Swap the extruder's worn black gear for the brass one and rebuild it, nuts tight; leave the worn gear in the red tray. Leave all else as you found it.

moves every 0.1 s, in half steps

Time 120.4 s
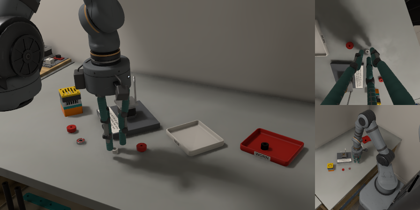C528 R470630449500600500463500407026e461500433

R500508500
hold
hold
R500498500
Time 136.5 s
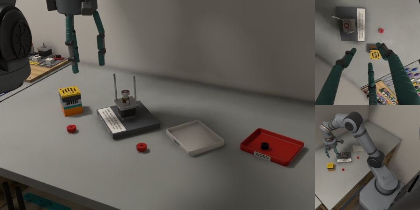C528 R445599498501600500462500407074e437495449

R421572532
R448570519
R479554508
R497532501
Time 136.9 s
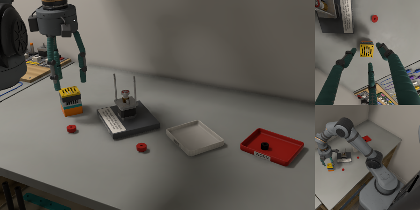C528 R433613503501600500463500407074e431502458

R503516499
R500508500
hold
R500502500
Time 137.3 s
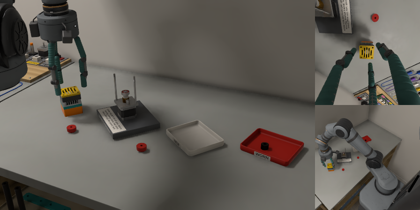C528 R433616503500600500463500407074e431503459

hold
hold
hold
R500506500
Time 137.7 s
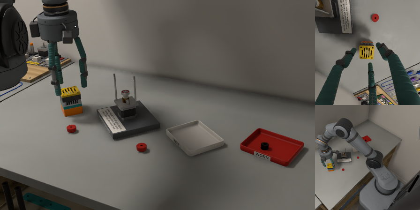C528 R433616503500600500463500407074e431503459

R501516498
R501532498
R500544500
R500558500
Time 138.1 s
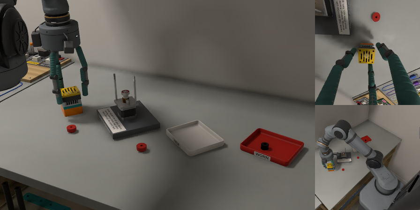C528 R433624503500600500462500407074e431506462

R500562500e506544521
R500548500e506538514
R500528500e501518509
R500512500
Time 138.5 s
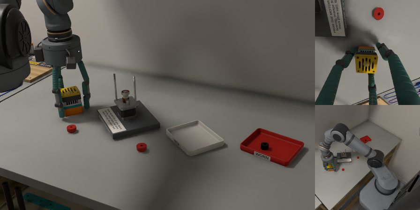C528 R433633503500600500462500407074e432513465

hold
R500500500
R500500500500500500478
hold
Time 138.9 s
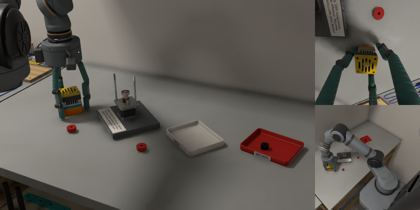C528 R433633503500600500462500407073e432514466

hold
hold
hold
hold
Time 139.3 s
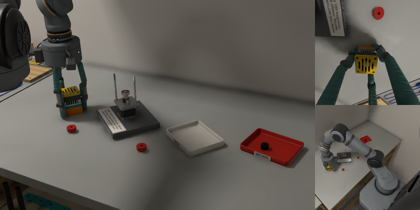C528 R433633503500600500462500407060e432514466

hold
hold
R500500500500500500490
hold
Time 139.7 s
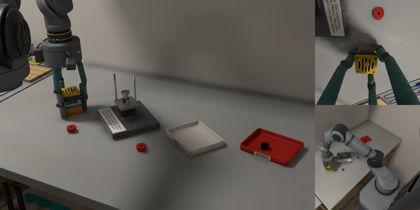C528 R433633503500600500462500407060e432514466

hold
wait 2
R500494500
R500488500
R500478500
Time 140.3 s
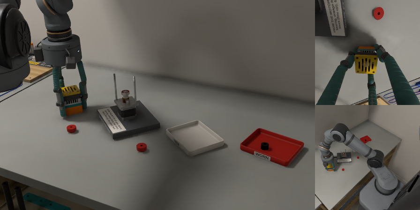C528 R433632503500600500462500407060e432513465

R500468500
R503460499
R503460497
R505460497
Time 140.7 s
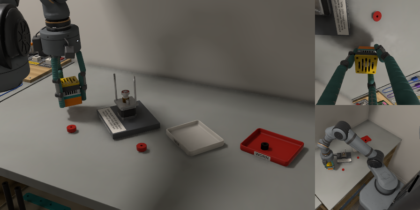C528 R433624503500600500463500407060e432508462

R507460498
R509460497
R512460495
R514460494
